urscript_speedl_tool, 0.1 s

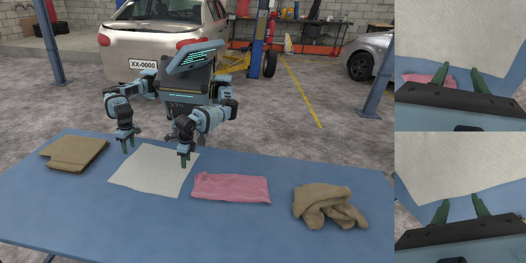R -331 699 998, 0 100 1, -36 1 -93, 52. L -39 714 913, 0 100 2, 28 -2 96, 52. Base. Camera 1588, 1 51 86, 100 -2 0

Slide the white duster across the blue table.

speedl(in_tool([-0.004, 0.032, 0.108, 0.01, 0.00, -0.10]), a=5) # right
rq_move(134) # right
speedl(in_tool([0.004, -0.031, 0.069, 0.00, 0.00, 0.00]), a=5) # left
rq_move(134) # left
set_base([0.000, 0.000, 0.00])
